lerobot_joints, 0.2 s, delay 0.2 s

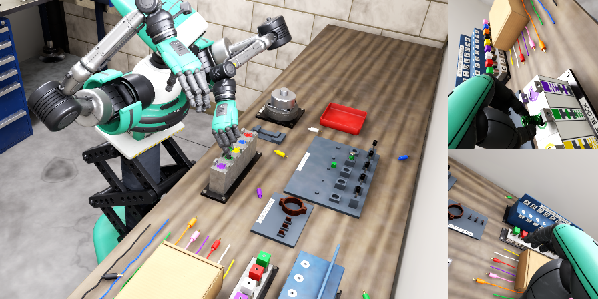R joints 153 58 -80 99 -81 109 -138, 430 -253 1239, 0 0 -100, 100 0 0, 96, tips 15 -12 123, 21 106 124, 4 106 125, -13 107 122, -28 104 102. L joints 139 26 -98 118 85 -57 25, 444 -77 1004, 38 16 -91, -37 93 1, 1, tips 16 -36 125, 16 -60 125, 6 -45 63, -10 -43 56, -22 -42 51. Torso joints 153. Base. Camera 1051 -952 1744, -48 67 -57, 78 62 7
{"right_j1.pos": 152.9, "right_j2.pos": 58.4, "right_j3.pos": -79.7, "right_j4.pos": 98.6, "right_j5.pos": -80.5, "right_j6.pos": 108.9, "right_j7.pos": -137.6, "right_grip.pos": 100, "right_thumb_x.pos": 15.0, "right_thumb_y.pos": -12.0, "right_thumb_z.pos": 123.1, "right_index_x.pos": 21.1, "right_index_y.pos": 105.6, "right_index_z.pos": 124.2, "right_middle_x.pos": 4.0, "right_middle_y.pos": 106.3, "right_middle_z.pos": 125.3, "right_ring_x.pos": -12.5, "right_ring_y.pos": 106.7, "right_ring_z.pos": 121.6, "right_little_x.pos": -28.1, "right_little_y.pos": 104.4, "right_little_z.pos": 102.2, "left_j1.pos": 139.4, "left_j2.pos": 25.5, "left_j3.pos": -97.9, "left_j4.pos": 117.8, "left_j5.pos": 84.7, "left_j6.pos": -57.5, "left_j7.pos": 24.8, "left_grip.pos": 1, "left_thumb_x.pos": 16.1, "left_thumb_y.pos": -36.1, "left_thumb_z.pos": 124.5, "left_index_x.pos": 15.6, "left_index_y.pos": -59.7, "left_index_z.pos": 125.5, "left_middle_x.pos": 6.3, "left_middle_y.pos": -45.2, "left_middle_z.pos": 62.7, "left_ring_x.pos": -9.8, "left_ring_y.pos": -42.8, "left_ring_z.pos": 55.9, "left_little_x.pos": -22.0, "left_little_y.pos": -41.6, "left_little_z.pos": 51.0, "t1.pos": 152.6, "forward.pos": 0.0, "left.pos": 0.0, "turn_left.pos": 0.0}

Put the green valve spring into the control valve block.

{"right_j1.pos": 152.8, "right_j2.pos": 58.4, "right_j3.pos": -79.7, "right_j4.pos": 98.6, "right_j5.pos": -80.5, "right_j6.pos": 108.9, "right_j7.pos": -137.6, "right_grip.pos": 100, "right_thumb_x.pos": 14.9, "right_thumb_y.pos": -12.0, "right_thumb_z.pos": 123.1, "right_index_x.pos": 21.1, "right_index_y.pos": 105.6, "right_index_z.pos": 124.2, "right_middle_x.pos": 3.9, "right_middle_y.pos": 106.3, "right_middle_z.pos": 125.3, "right_ring_x.pos": -12.6, "right_ring_y.pos": 106.7, "right_ring_z.pos": 121.6, "right_little_x.pos": -28.2, "right_little_y.pos": 104.3, "right_little_z.pos": 102.2, "left_j1.pos": 139.1, "left_j2.pos": 25.6, "left_j3.pos": -98.4, "left_j4.pos": 118.4, "left_j5.pos": 83.7, "left_j6.pos": -57.2, "left_j7.pos": 25.6, "left_grip.pos": 0, "left_thumb_x.pos": 16.1, "left_thumb_y.pos": -47.1, "left_thumb_z.pos": 121.5, "left_index_x.pos": 17.6, "left_index_y.pos": -48.8, "left_index_z.pos": 121.2, "left_middle_x.pos": 6.2, "left_middle_y.pos": -45.2, "left_middle_z.pos": 62.7, "left_ring_x.pos": -9.9, "left_ring_y.pos": -42.6, "left_ring_z.pos": 56.0, "left_little_x.pos": -21.5, "left_little_y.pos": -41.2, "left_little_z.pos": 51.4, "t1.pos": 152.6, "forward.pos": 0.0, "left.pos": 0.2, "turn_left.pos": 0.0}
